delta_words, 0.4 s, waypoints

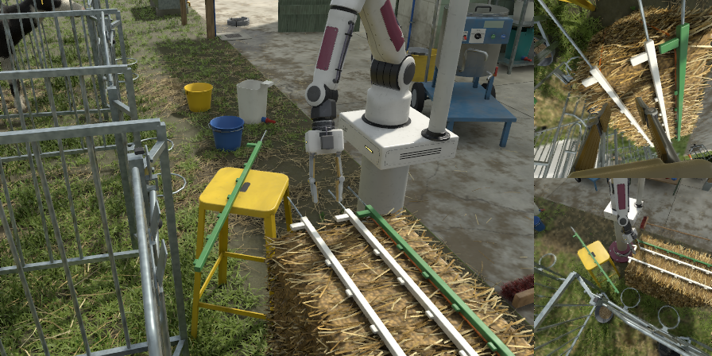R 166 704 1179, 5 87 -49, 100 -1 9, 54. Camera 1533, 0 48 88, 100 0 0

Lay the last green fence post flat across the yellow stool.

R right 130 up 5 near 115 ccw 8 tipright 1
